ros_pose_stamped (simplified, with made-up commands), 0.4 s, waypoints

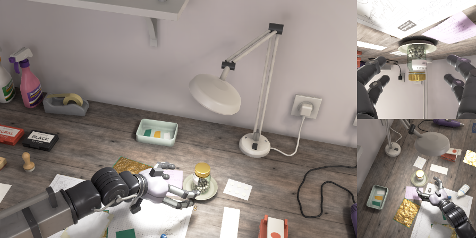R 571 608 75, 55 65 -53, -76 65 0, 98, tips 19 -57 147, 18 57 147, -18 57 147, -18 -57 147. Camera 718 -103 919, -17 75 -64, 97 24 3
pose: {position: {x: 0.5709, y: 0.6080, z: 0.0754}, orientation: {x: -0.368, y: 0.793, z: 0.205, w: 0.441}}
gripper: {position: 0.0982}
thumb: {thumb_x: 0.0185, thumb_y: -0.0569, thumb_z: 0.1468}
index: {index_x: 0.0184, index_y: 0.0574, index_z: 0.1468}
middle: {middle_x: -0.0184, middle_y: 0.0571, middle_z: 0.1468}
ring: {ring_x: -0.0184, ring_y: -0.0574, ring_z: 0.1468}

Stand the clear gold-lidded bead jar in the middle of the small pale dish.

pose: {position: {x: 0.5435, y: 0.5748, z: 0.0912}, orientation: {x: -0.360, y: 0.776, z: 0.218, w: 0.469}}
gripper: {position: 0.0984}
thumb: {thumb_x: 0.0185, thumb_y: -0.0568, thumb_z: 0.1468}
index: {index_x: 0.0184, index_y: 0.0582, index_z: 0.1464}
middle: {middle_x: -0.0184, middle_y: 0.0577, middle_z: 0.1464}
ring: {ring_x: -0.0184, ring_y: -0.0577, ring_z: 0.1466}
